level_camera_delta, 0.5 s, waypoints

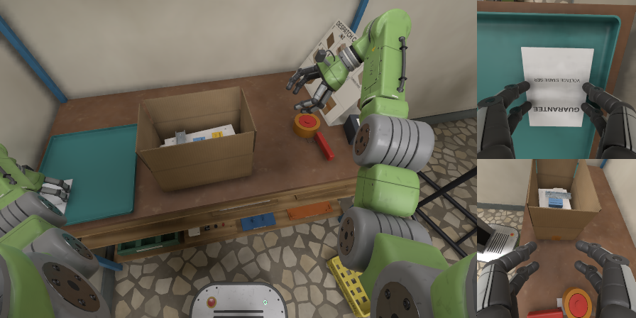R 179 443 533, -66 75 -2, -19 -14 97, 60, tips 19 -38 147, 18 38 146, -18 38 146, -18 -38 146. L -662 712 332, 0 100 1, -98 0 -20, 82, tips 19 48 147, 18 -50 147, -18 -50 147, -18 50 147. Base. Head 0 55. Camera 734, 0 82 57, 100 0 0

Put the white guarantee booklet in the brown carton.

R499500501t500500500i500500500m500500500r500500500 L505306515500500500485t500494500i500509500m500509500r500489500 B500500500
